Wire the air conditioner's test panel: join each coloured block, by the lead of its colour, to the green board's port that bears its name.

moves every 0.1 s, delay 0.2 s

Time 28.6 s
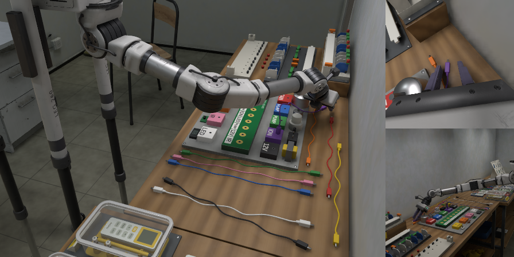C533 R622667536548570553574500433038e511617469

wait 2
R500503500500500500462
hold
R500503500499500500500
hold
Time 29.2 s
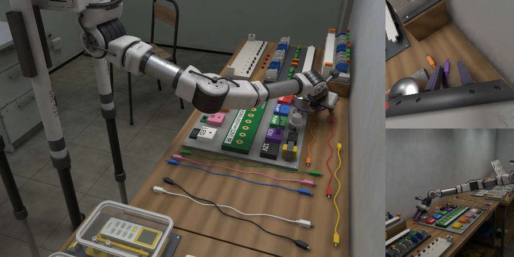C533 R622668536548570553574500433038e511618470

hold
hold
hold
hold
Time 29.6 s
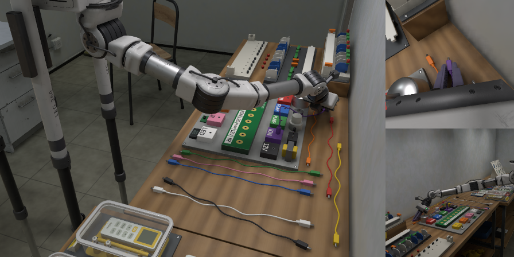C533 R622668536548570553574500433011e511618470

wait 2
R500488501
R499473500
R495458497498500502500
R489453496495500505500
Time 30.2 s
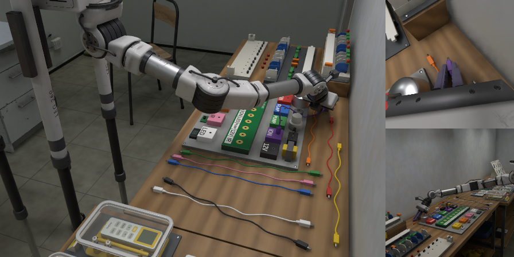C533 R622667536548570553574500433011e511618470

R477462492489500510500
R466478489483500514500
R460491486480500517500
R457498485479500519500
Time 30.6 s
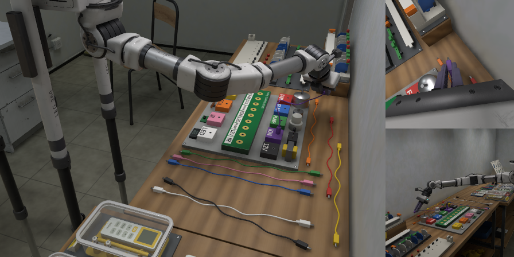C533 R616649535542578547574500433011e512604465

R455500485479500519500
R455501485479500519500
R455501486479500520500
R455501486478500520500
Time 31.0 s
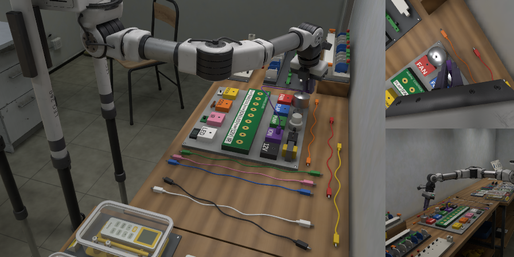C533 R598647529520596521574499433011e513590465

R455500485478500519500
R455499485478500519500
R456499486479500519500
R456500487479500520500e506488521
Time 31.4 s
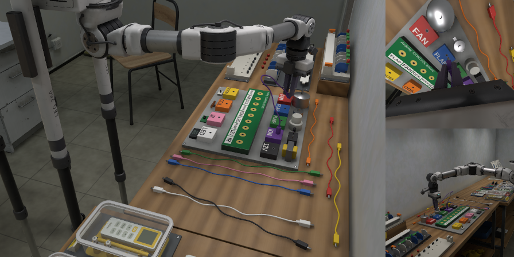C533 R582647524496600494574499433011e516582470

R455500486479500520500e505481523
R457499486479500518500e505480525
R467499489484500514500e503483521
R478499493490500510500e503489517
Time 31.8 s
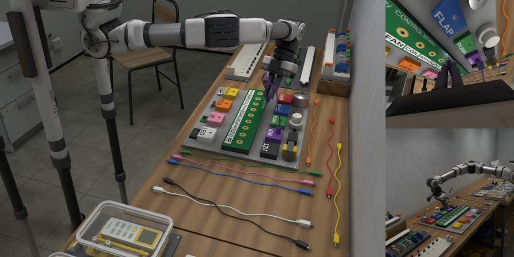C533 R560647517466586461574499433011e518576478

R489500497495500506500e501495509
Re501500504
hold
hold
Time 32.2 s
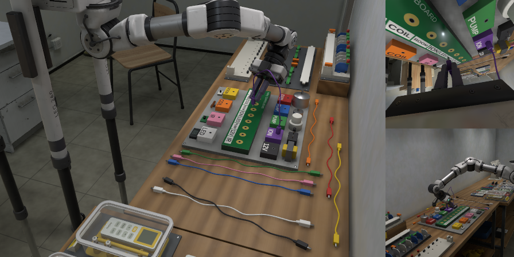C533 R550647514454572447575499434011e519571485

R500500500
R500502501
R499510503
R499518506
R499519505
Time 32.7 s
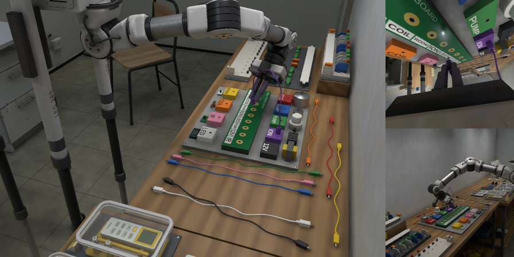C533 R550647514454571447575499433011e519571485

R499516502
R500511500
R500507500
R500506500
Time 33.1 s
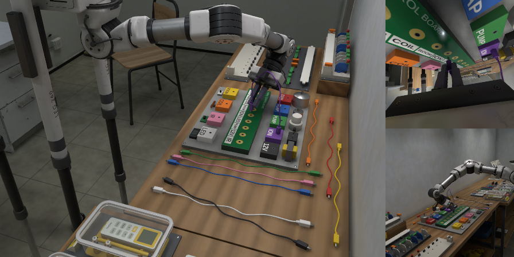C533 R550654516454571447575499433011e520576487

R500506499
R500507499
R500510500
R500512501
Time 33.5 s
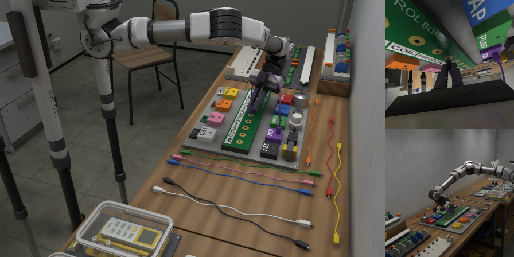C533 R550657516454571447575499433011e521578487

R500514500
hold
hold
hold
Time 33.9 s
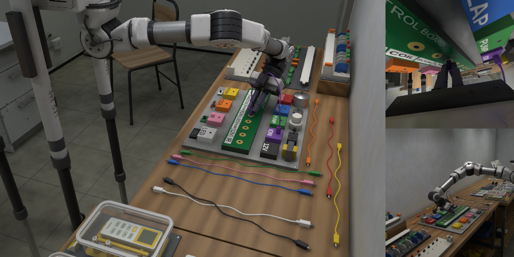C533 R550659516453570446575499433011e521579488

R500505500
R500500500
R500499500
hold
hold
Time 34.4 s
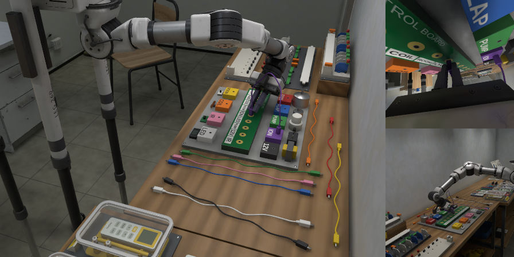C533 R550659516453571447575499433011e521579488

hold
R500499501500500500511
hold
hold
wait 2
